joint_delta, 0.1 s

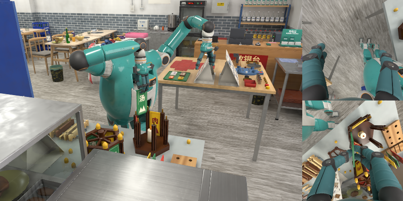R joints 109 74 -63 128 117 -95 81, 322 -165 314, 4 1 -100, 100 2 4, 0, tips 0 -6 145, 12 8 146, -12 8 146. L joints 6 136 21 109 -43 86 -60, 340 328 370, 0 0 -100, 0 -100 0, 126, tips 0 75 145, 12 -74 147, -12 -74 147. Torso joints 473. Base. Camera 1261 -884 756, -71 59 -39, 64 77 0

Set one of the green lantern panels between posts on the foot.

R494500498505494505501500t500530479i500474485m500474485
